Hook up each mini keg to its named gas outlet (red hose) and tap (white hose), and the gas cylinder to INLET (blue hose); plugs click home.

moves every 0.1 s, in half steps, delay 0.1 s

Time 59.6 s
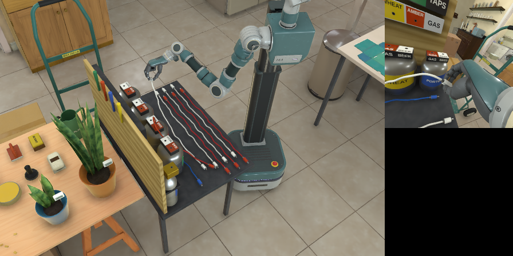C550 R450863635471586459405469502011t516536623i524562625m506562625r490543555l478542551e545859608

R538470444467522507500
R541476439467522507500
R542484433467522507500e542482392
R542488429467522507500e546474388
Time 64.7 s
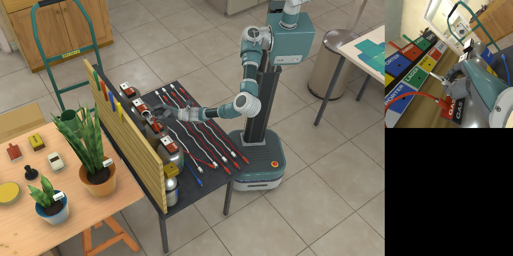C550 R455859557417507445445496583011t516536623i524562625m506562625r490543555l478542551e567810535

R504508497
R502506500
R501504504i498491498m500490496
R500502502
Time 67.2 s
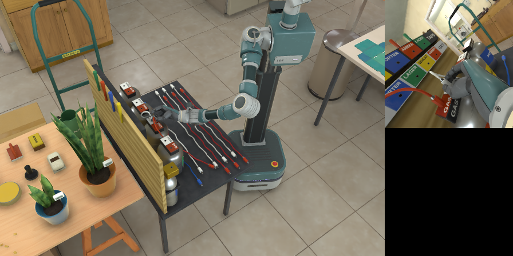C550 R455861558417506445445492583010t518537623i523562625m507561625r490543555l478542551e566812536

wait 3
R502498502t497515494i499492497m499492496
Rt501500500i500499500m500499500
Rt500499500i500501500m500501500
R500496502502500500500t500499500i500502500m500502500
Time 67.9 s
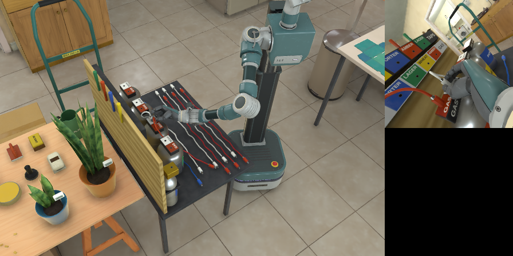C550 R455861558417506445445492583013t518535624i523563625m508562625r490543555l478542551e566812536

R500486500514502496500t499499500i500502500m500502500
R500476500525504494500t500498500i500503500m500502500
R500470502533506493500m500502500
R500470500533506493500i500501500m500501500e500464488
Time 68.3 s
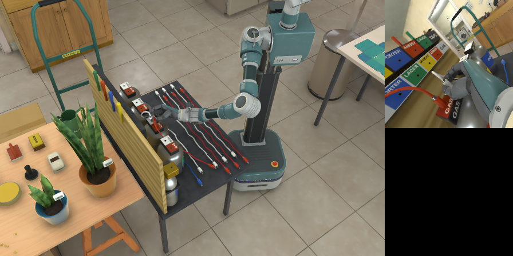C550 R455858557416516448446484582017t518533624i523566625m508564625r490543555l478542551e568808534

R498472500533506493500t499498500i500498500r500498502l500499502
R498474500531506493500t498498500i500498500m499500500r500497503l501498503
R500482500519504495500t498497500r500499506l501497504
Rr500500504l500500504
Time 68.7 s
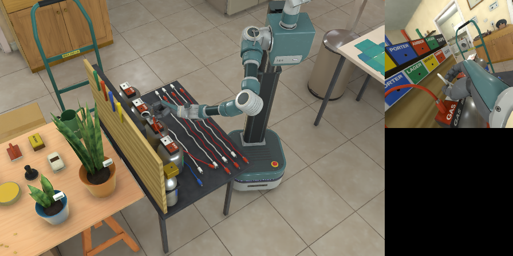C550 R454854557416531457448468579019t517531624i523565625m507565625r490540558l478540553e569802532

Rt499499501r500500503l500499503
Rr500500502l500500502
Rt499501500i501497500m500497500r500500505l501499504
Rt499506500i501495500m500495500
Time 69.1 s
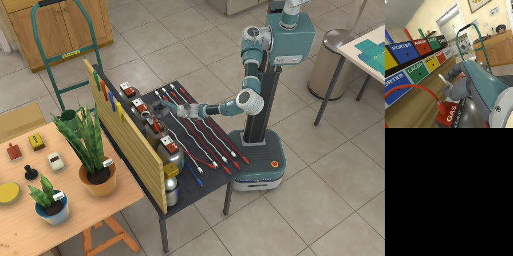C550 R454853557415532457448467579021t516529625i523565625m507565625r490540563l478539557e569802532

R500498502i500495500m500495500
Rt500505500i500494500m500495500
Rt500505500i500494500m500495500
R502498502t500503500i500494500m500495500
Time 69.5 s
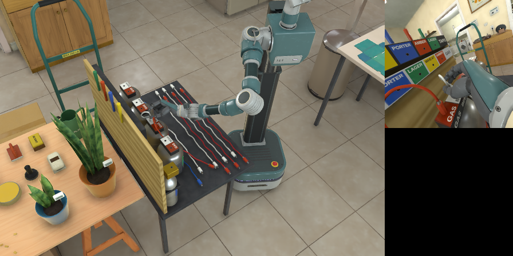C550 R454853557415532457448467579009t515534625i524559626m507559625r490541566l479539560e568802532

Rt500500499i499493500m500495500
R502500502t500500499i499492499m500495500
R500502502i499490498m500494500
R500504500t500510498i498492497m499497498r500500499l500500499
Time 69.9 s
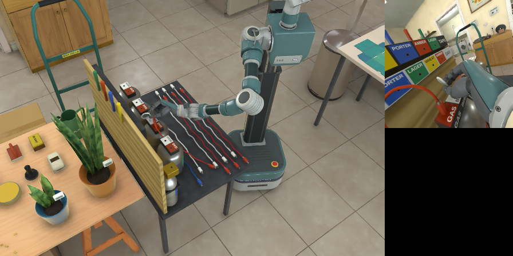C550 R454853557415532457448467579006t515534625i524555627m507554626r490541566l479539560e568802532

R502506500t501521494i497489496m499493496r500500497l500500497
R502508498t503530489i495486494m498489493l501500497
R500510500t503529488r500500497
Ri496487494m499487493r500500497l501501497
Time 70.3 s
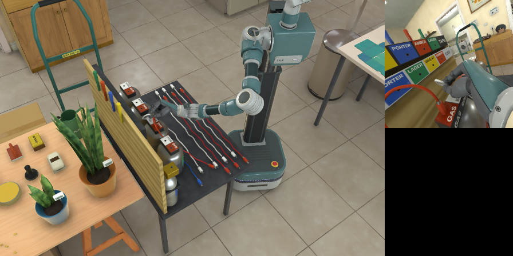C550 R454853557415531457448467579000t515536625i522550625m505553626r490541563l479539557e568802533

Ri498486494
Rr500500497l500500498
Rr500500497l500500498
Ri494487494l500500498
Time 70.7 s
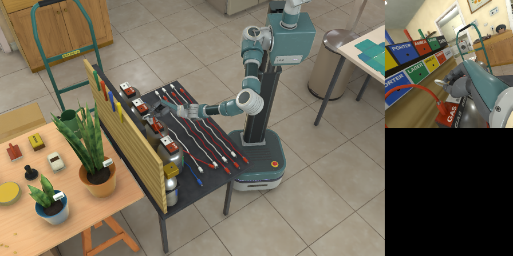C550 R454853557415531457448467579000t517537624i527550626m502553625r490540560l479539554e568803533

Rr500501497l500501498
hold
Rl500501499
Ri496486494r499501499l500501499
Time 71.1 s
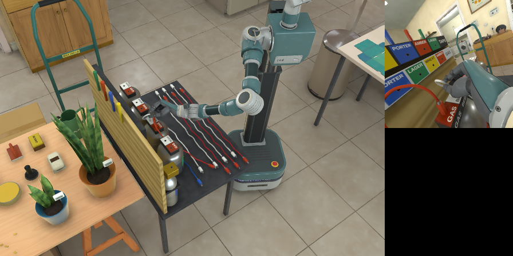C550 R454853557415531457448467579000t516538624i525551626m502553625r490542557l478541552e568803533

R500512502
R500516502r499501499l500501499
R500518502r500501499
R500522500
R500524500
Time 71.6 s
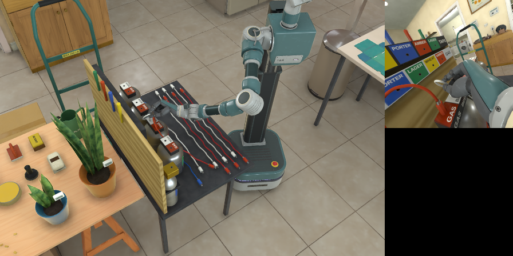C550 R454854557415530457448466579000t517538624i527551626m502553625r490543556l478542551e568803533

R502528498
R500530498
R500530500
R500522500
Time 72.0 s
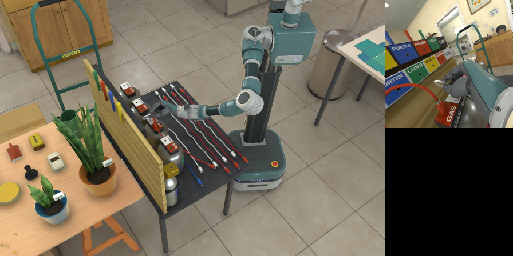C550 R454854557415530457449466579000t518538624i527551626m502554626r490543556l478542551e568804533

R498502500
R500496502
hold
hold
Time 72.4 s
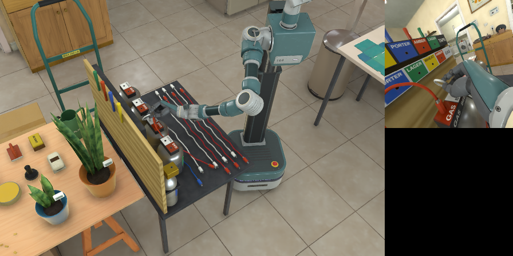C550 R454855557415532457448467579000t519539624i529553626m501555626r490543556l478542551e568804533

Rt499524490i492485494m504486493
Rt498514495i494493497m505492495r500499502l501499502
Rt497499499i496504499m505504498r500498506l501498505
Rt497490500i498509499m502509499r500498509l501497506
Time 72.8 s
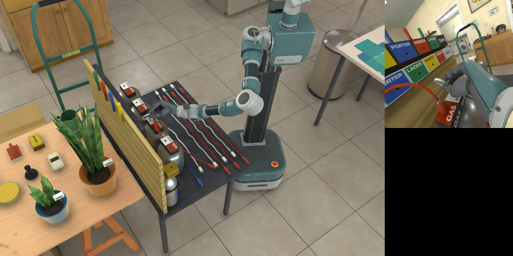C550 R454854557415532457448467579002t518538624i525555627m505556625r490541558l479541553e568803533

Rt497489500i498512499m501511500l500499506
Rt497490501i498510499r500500504
R503496504t499496501i499504500m501502500r500500502l500500502
Rt500500501
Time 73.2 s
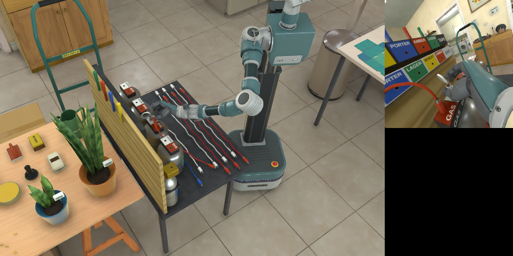C550 R454855557415532457448467579025t515527625i523567625m506566625r490540565l478539559e568804533

Rt500501500i501498500m500499500
hold
R502498502
R505498503
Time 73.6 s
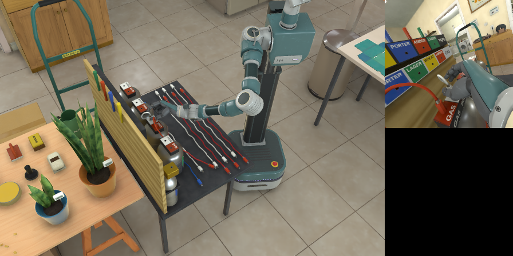C550 R454854557415532457448467579022t515528625i524565625m506565625r490540566l478539559e569803533

R511496508
R529494520e512496498
R550494533e526496498
R565502543e538506500
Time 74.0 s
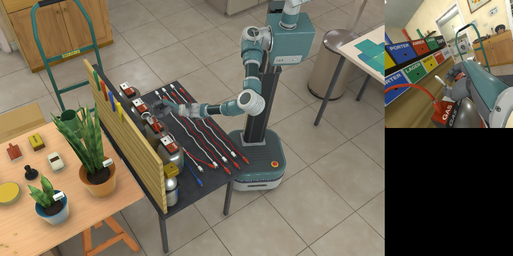C550 R459854561416532457448467579022t515528625i524565625m506565625r490540566l478539559e572803532

R570520548e539522506
R565550545e530542514
R554574538e519556519
R547592531e510564525
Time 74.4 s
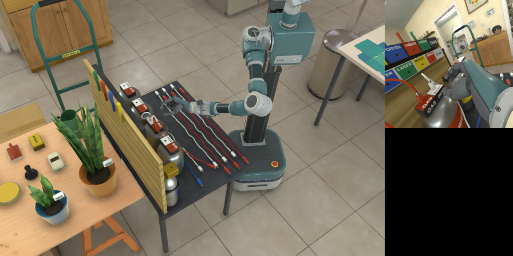C550 R472863570415532457448467579022t515528625i524565625m506565625r490540566l478539559e579810535

R538586527e506558525
R523552517e500534516
hold
hold
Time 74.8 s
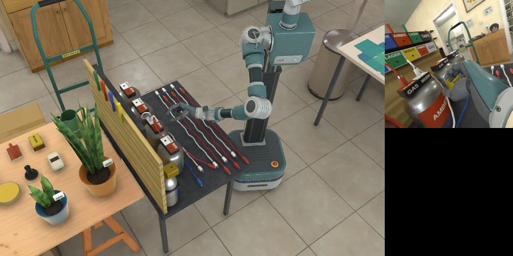C550 R477875573415532457448467579022t515528625i524565625m506565625r490540566l478539559e580818538

hold
hold
R509500531510488498500e500524512
R511500561520476497500e500552528
R504498576524468498500e497576547
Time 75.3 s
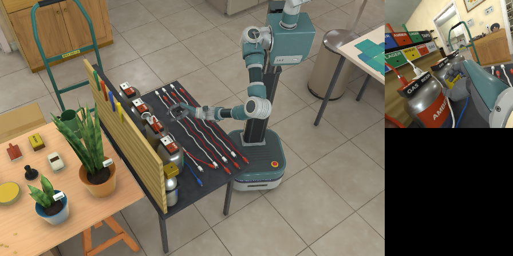C550 R478875575417533456445465576022t515528625i524565625m506565625r490540566l478539559e580819539

R487492575520466501500e489588560
R477490572518464501500e479594574
R470486571518464501500e468592584
R468484572520464499500e459584591
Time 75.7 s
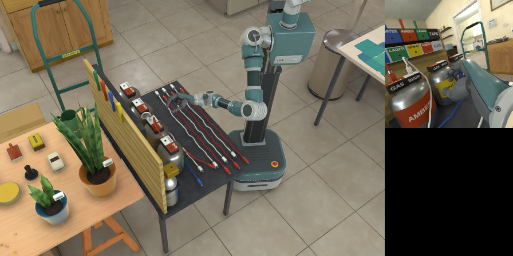C550 R476874590429541443429455555022t515528625i524565625m506565625r490540566l478539559e578837551

R468484570520466497500e454576598
R468482568521468495500e451566603
R469484565523468492500e449556605
R473490563527472490500e449546605
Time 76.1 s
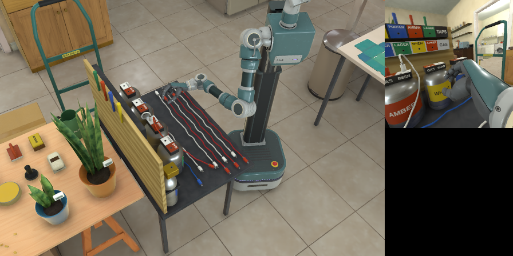C550 R469871605448554434417451525022t515528625i524565625m506565625r490540566l478539559e567855576

R477494560526474488500e455534602
R480500558528476488500e460524597
R484504555530478487500e463516591
R490512552532482487500
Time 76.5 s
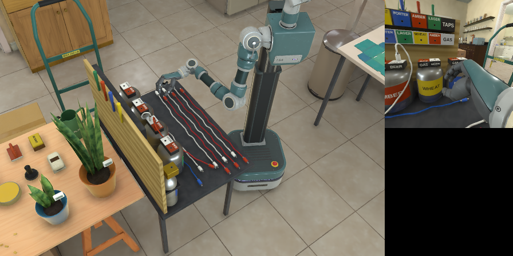C550 R464871618466570438410456500022t515528625i524565625m506565625r490540566l478539559e558861597

R495516547534484487500
R501524544537486488500
R503530544537486488500
R507536543535486491500
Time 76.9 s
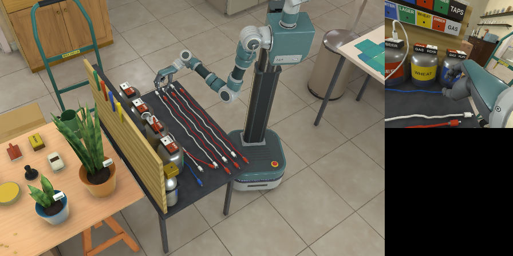C550 R463876629480587454408468479022t515528625i524565625m506565625r490540566l478539559e556863611

R506538542535486493500
R508544539537488492500e506502538
R510548537538488494500e509500531
R509554533538486496500e512502526
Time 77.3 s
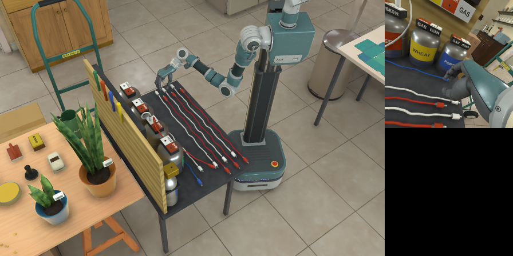C550 R465885639489597477409481464022t515528625i524565625m506565625r490540566l478539559e558863620

R508562527538484496500e515502522
R506574515536482495500e515502518
R505576505531482493500e510500513
R504550499520488497500
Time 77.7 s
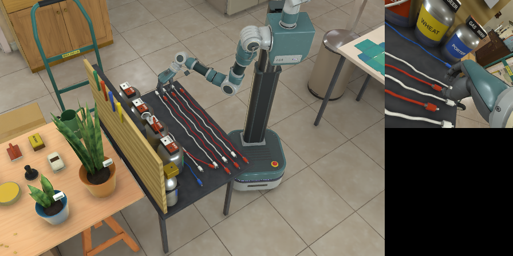C550 R466899644494600502414496449022t515528625i524565625m506565625r490540566l478539559e561863624

hold
R502500498
R502498500500500500500
R498500502t500503500i500498500m500497500
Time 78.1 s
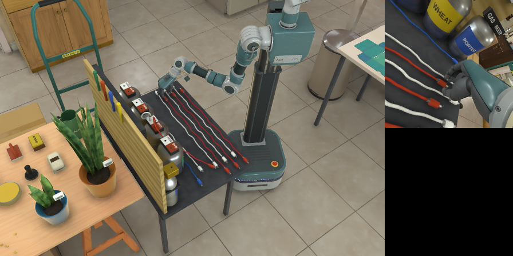C550 R466904645495600507416500446022t515528625i524565625m506565625r490540566l478539559e561863624

R483502519t500506500i500495500m500495500
R471506533500498500500m500495500
R474514530t500505500i500495500m500496500
R488522516t501507498i499497499m500497499r500500499
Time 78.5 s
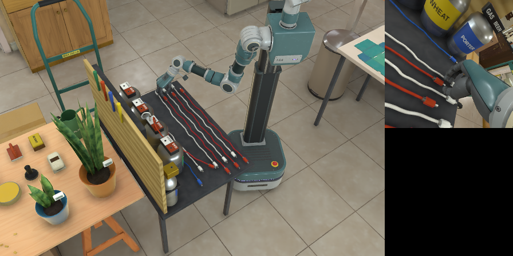C550 R462905649495600507416500445012t515533625i524561625m506560625r490540566l478539559e556862629

R499530506500500500500t500502500i500498500m500498500r500500501
R502530500r500500501
R504518497
R504506497t500499500
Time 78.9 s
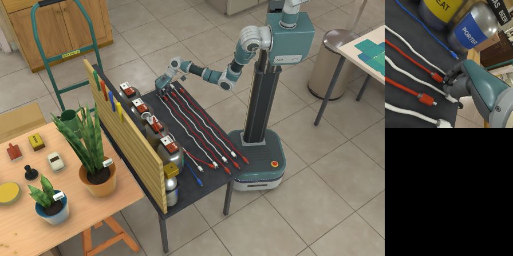C550 R461910651495600507416500445006t515536624i524558625m506557625r490540567l478539559e556861629

Rm500502501
Rr500500499
Ri500501500
hold
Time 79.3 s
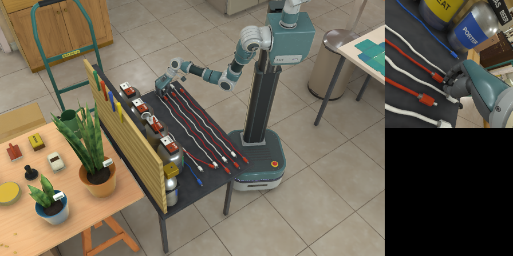C550 R461910651495600507416500445007t515535624i524558625m506557625r490540566l478539559e556861629

Rt500495500i499506500m500507500
R502500498t500489500i500511500m500513500
R502498498t500488500i499512501m500513501
Ri500509501m500511501
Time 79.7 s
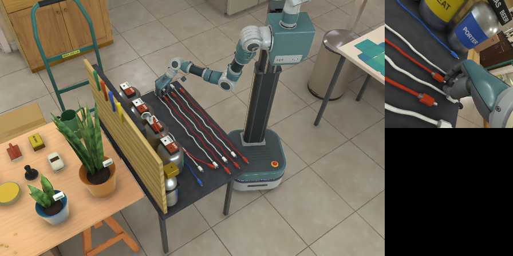C550 R461910651495600507416500445021t515529624i523565625m506565625r490540566l478539559e556861629

R502498500t500499500i500502500
Rt500502500i501499500m499502500
Rm499499500
Ri500498500m500497500
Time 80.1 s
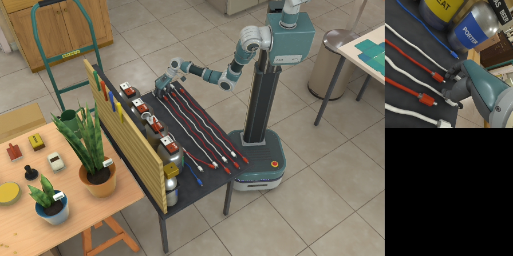C550 R461910651495600507416500445030t515526624i524569625m506573625r490540566l478539559e556861629

R502498498i500498500m501495500
Ri500498500
Ri500499500m500497500
hold
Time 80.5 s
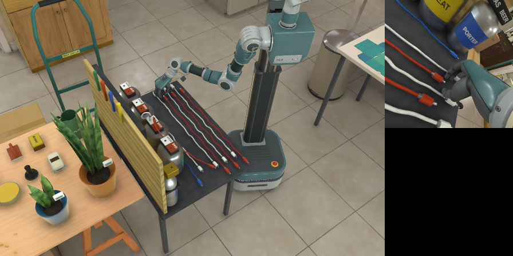C550 R461910651495600507416500445026t515526624i524567625m507568625r490540566l478539559e556861629

hold
R502498498
R501500496
hold
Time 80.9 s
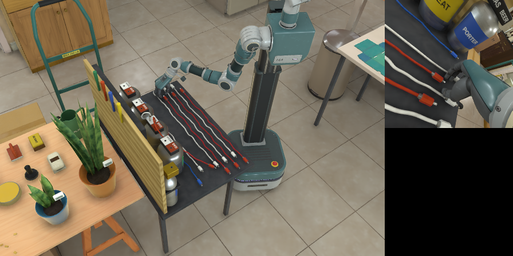C550 R461910651495600507416500445025t515526624i524566625m506567625r490540566l478539559e556861629

hold
hold
hold
hold
R512498484i500501500e505504483
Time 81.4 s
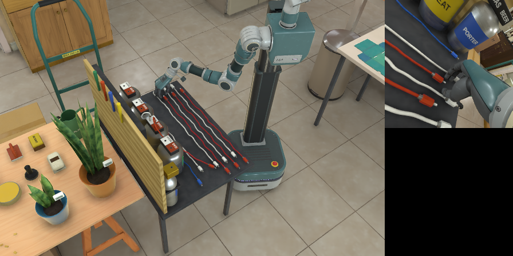C550 R461910650495600507416500445025t515526624i524566625m506567625r490540566l478539559e556861629

R522498470e518508471
R527498462
R525498464
R517498477
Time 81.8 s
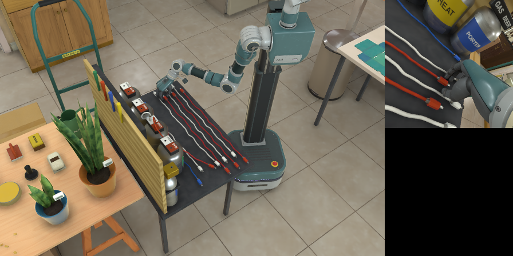C550 R465910645495600507416500445026t515526624i524567625m506567625r490540566l478539559e561863624

Ri500499500
hold
hold
hold
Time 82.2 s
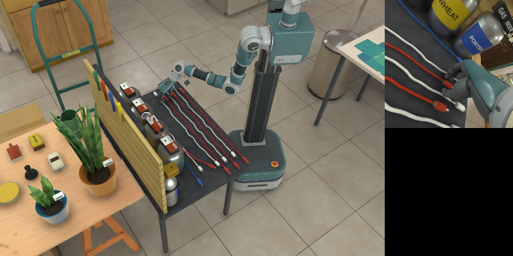C550 R466910643495600507416500445025t515526624i524567625m506567625r490540566l478539559e561863623

R502502500
R502504500
hold
Ri500501500
hold
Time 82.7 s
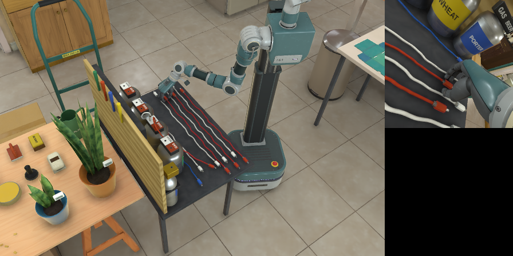C550 R466910643495600507416500445025t515526624i524566625m506567625r490540566l478539559e561863623

hold
R498500502t500504500i500496500m500495500
R496500503
R500506502t500504500i500496500m500495500
R506510499t500504500i500496500m500495500
R508512499t500504500m500495500
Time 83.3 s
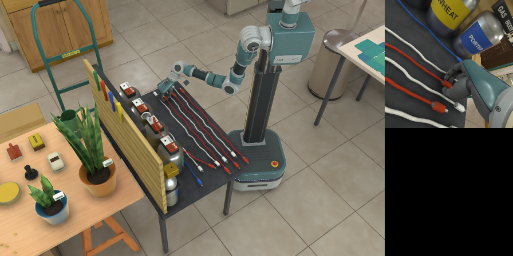C550 R465910643495600507416500445017t515530624i524563625m506561625r490540566l478539559e561863623

R506512499t500502500i500496500m500499500
Rt500499500i500495500
Ri500495500
Rt501507498i499498499m500496498
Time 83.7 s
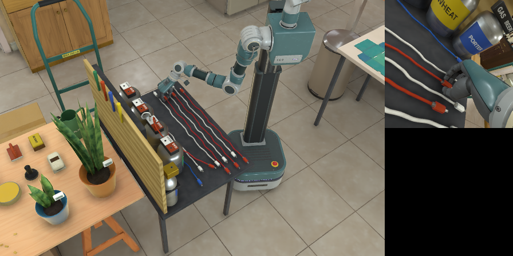C550 R465910643494600507416499445015t515530625i524560626m506560626r490540566l478539559e561863623

Rt502522493i498493497m500490496r500500498l500500498
Rt504532487i497487494m499485493r500500497l501500497
Rt504533486i497484494m499484492r500500497
Rr500500497l501501497
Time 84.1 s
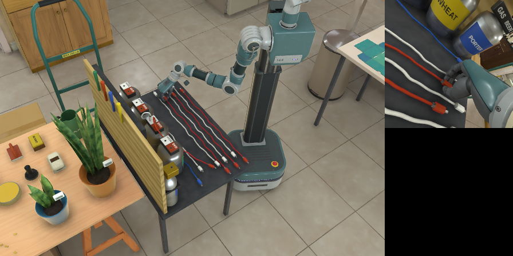C550 R465910643494600507416499445011t515533624i523560625m506559625r490540564l479539557e561863623

Ri498484494r500500497
Rt503530487i498485494r500500497l500501498
R504504501t502527489i498487495m498486493r500500497l500500498
R502496502t502525490i498488496m498487494l500500498
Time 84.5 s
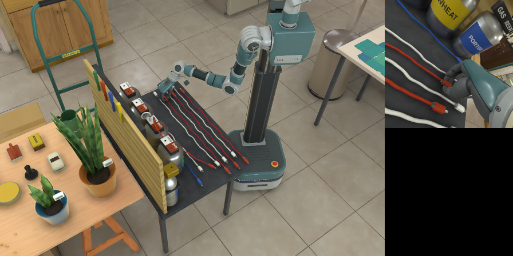C550 R465910643495600507416499445011t516533624i523560625m508559625r490540560l479540554e561863623

R502486502t502524491r500501497l500501498
R502478502t502523491i499489496m498488494
R504482499t501522492l500501499
Rr499501499l500501499
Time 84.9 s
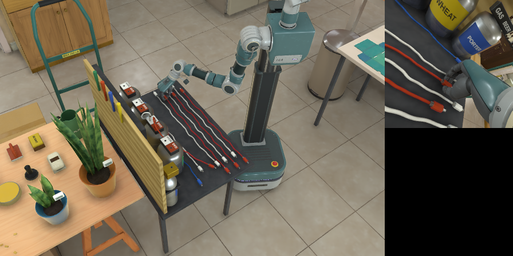C550 R465907643495600507416500445011t516533624i524560625m507559625r490541557l478541552e561863624

Rt501521492i498490496m499489495
hold
R500492498498502500500i498491497r500502499
R500462498488510504500e492500487
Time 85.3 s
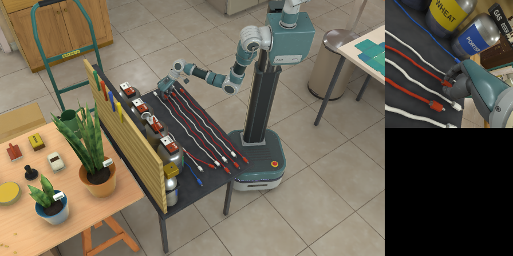C550 R465907643496600507416500445011t515533624i524559625m507559625r490542556l478542551e561863624

R500430498477520508500e491500479
R499416494473524508500e490500477
R497418490471526508500e488500476
R494418489473528508500e483498470
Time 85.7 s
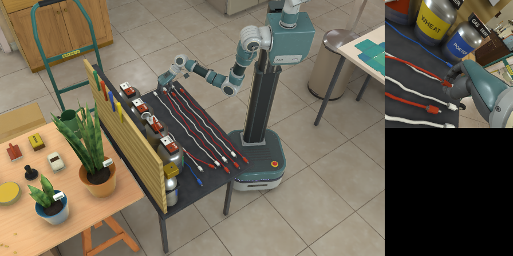C550 R465895642491600495411490456011t515533624i524559625m507559625r490543556l478542551e560863621

R494418487473528508500e479496467
R494418487473526506500e477494467
R494422487471526506500e475494465
R493426483471526508500e476492459
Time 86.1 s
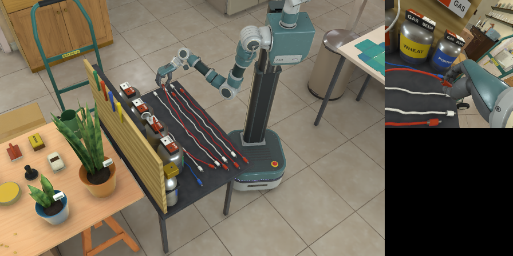C550 R463876639482595476405477481011t515533624i524559625m507559625r490543556l478542551e555862612

R495432479473526508500e481492452
R496438474473526510500e484490446
R499448470471526510500
R502456463471524510500
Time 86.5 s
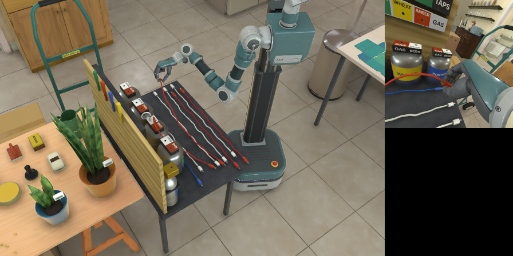C550 R461863634470587462405469504011t515533624i524559625m507559625r490543556l478542551e553861600

R506464459471524508500
R508472456471524510500
R509478454469524511500
R511484452469524511500e520468408
